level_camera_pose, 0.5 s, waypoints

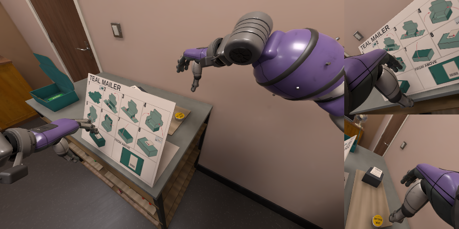R 51 189 425, -18 93 33, -45 -38 81, 80, tips 15 -1 124, 21 94 125, 4 95 125, -13 95 122. L -274 328 246, 7 97 25, -27 26 -93, 79, tips 15 0 124, 21 -94 125, 4 -94 125, -12 -95 122. Base. Head -14 40. Camera 1312, 0 64 77, 100 0 0
R513547356482593533455462581080t500500500i500500500m500500500r500500500 L432582311507597525473526407079t500500500i500500500m500500500r500500500 B500500500 E500500

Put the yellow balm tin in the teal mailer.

R510591379500600501453499588080t500501500i500499500 Li500501500
